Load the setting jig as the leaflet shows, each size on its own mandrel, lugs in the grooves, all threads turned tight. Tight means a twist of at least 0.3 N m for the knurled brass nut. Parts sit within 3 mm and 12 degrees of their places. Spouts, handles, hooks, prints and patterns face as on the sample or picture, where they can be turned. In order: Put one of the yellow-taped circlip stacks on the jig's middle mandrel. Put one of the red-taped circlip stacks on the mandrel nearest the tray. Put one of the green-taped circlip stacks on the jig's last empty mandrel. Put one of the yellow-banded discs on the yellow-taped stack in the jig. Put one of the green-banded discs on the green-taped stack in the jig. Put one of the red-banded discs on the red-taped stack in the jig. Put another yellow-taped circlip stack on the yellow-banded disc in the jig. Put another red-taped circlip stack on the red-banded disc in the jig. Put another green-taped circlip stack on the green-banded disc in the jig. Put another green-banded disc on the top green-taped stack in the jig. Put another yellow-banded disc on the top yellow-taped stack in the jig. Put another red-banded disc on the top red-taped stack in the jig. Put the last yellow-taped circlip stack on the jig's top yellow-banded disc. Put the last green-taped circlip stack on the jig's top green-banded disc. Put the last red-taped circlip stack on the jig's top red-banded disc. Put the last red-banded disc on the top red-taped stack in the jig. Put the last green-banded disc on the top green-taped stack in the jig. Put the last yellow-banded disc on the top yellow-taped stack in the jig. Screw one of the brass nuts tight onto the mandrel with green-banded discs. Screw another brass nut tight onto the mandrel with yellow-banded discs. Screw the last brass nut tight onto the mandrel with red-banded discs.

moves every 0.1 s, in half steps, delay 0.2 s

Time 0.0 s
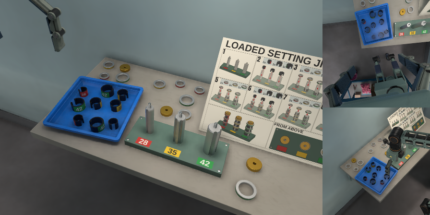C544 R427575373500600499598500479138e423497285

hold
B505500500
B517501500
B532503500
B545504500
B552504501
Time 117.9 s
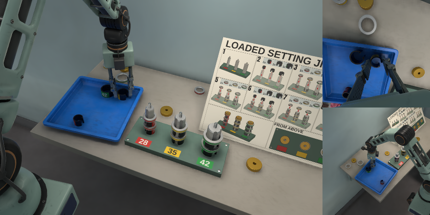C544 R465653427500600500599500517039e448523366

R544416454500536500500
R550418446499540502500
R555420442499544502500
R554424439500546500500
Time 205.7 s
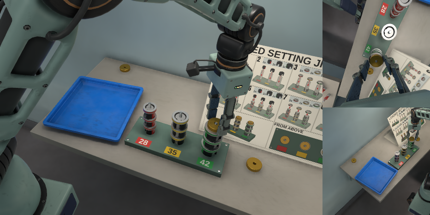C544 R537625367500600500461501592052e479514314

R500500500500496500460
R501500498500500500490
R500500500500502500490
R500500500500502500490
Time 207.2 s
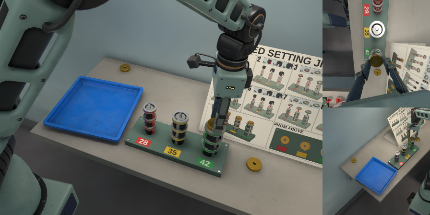C544 R537625367500600500519500598042e477513317

R500498500501616498500
R500498500501616498500
R500498500501616498500
R500498500501616498500
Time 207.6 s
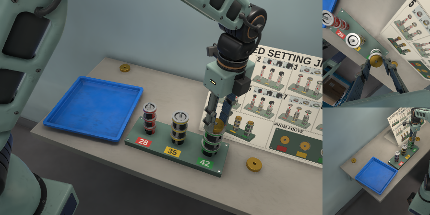C544 R537625367499600500587501549042e474512322

R500498500501616498500
R499498502501616498500
R499498502501616498500e488498516
R500498500501616498500
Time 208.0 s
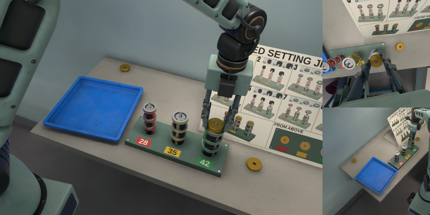C544 R536625367499600500594501465042e471511327

R502498501500614500500
R502498501500616500500
R502498501503616499500
R502498501501616498500
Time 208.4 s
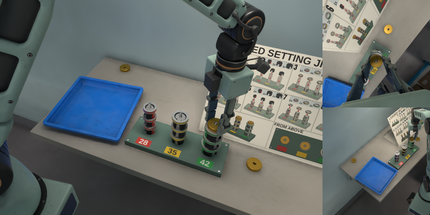C544 R536626367500600500534500406042e468511332

R502498501503616499500
R502498501503616499500
R502498501501610498500
R502498501501572498500
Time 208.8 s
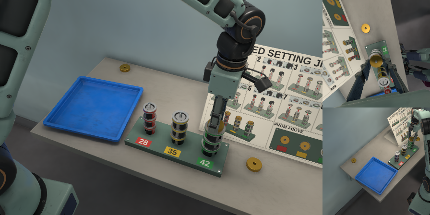C544 R536626367500600499459499409042e466512337

R500498500501532498490
R500500500501510498490
R500500500501504498490
hold
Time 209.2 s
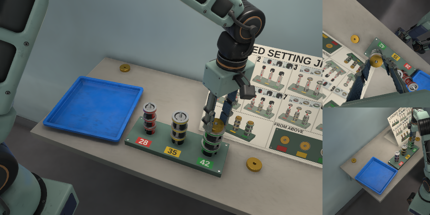C544 R536625367500600499414500449043e464512340

hold
R500500500500504500511
hold
R500500500
hold
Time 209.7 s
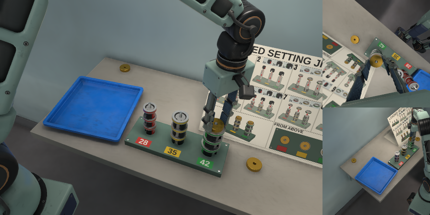C544 R537625367500600499414500450048e464512340

hold
hold
R500488500
R503478499500498500500
R512474495500488500503
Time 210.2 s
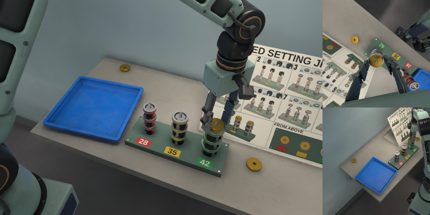C544 R537625367500600499413500451054e464512340

R526478492500478500500
R547488488500462500500
R564500482500446500500
R576516477500436500500
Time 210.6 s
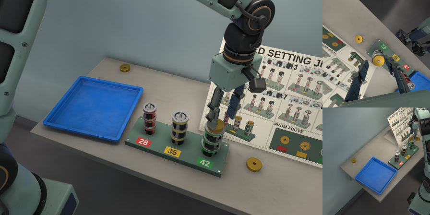C544 R541620366500600500420500440057e464512339

R580530475500434500500
R579548477498434499500
R572564480498438499500
R558576485501452498500
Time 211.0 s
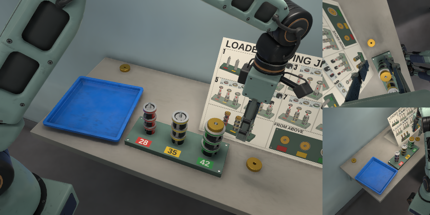C544 R557625361499600500456500410057e477519337

R542580488501466498500
R523574493499480497500
R510564499
R502544501
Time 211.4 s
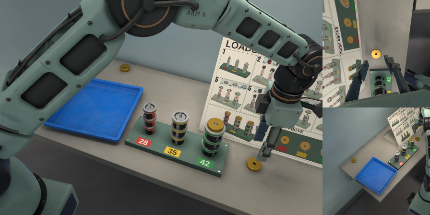C544 R568641358499600500488500401057e491532336

R500528500
R499516502
R499510502
R499506502
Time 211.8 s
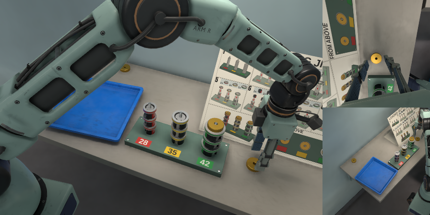C544 R569650357500600499489499401057e494537337

hold
hold
hold
R501508498
R499518497
